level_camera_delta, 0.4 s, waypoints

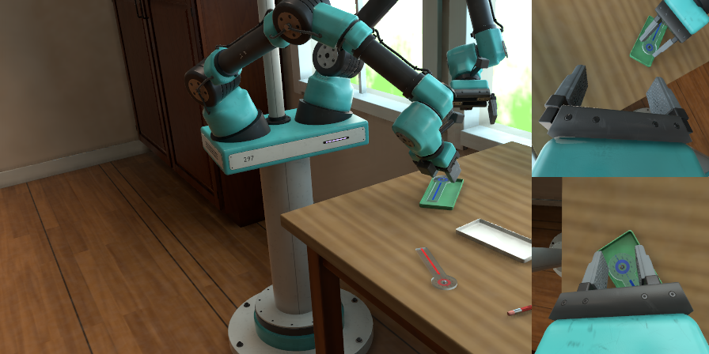R 377 567 1338, 46 78 42, 67 1 -74, 44. L 482 480 1472, -12 58 -80, -99 -5 11, 94. Camera 610, -4 37 93, 99 10 0

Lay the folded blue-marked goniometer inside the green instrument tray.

R502502503500500500489 L500500500
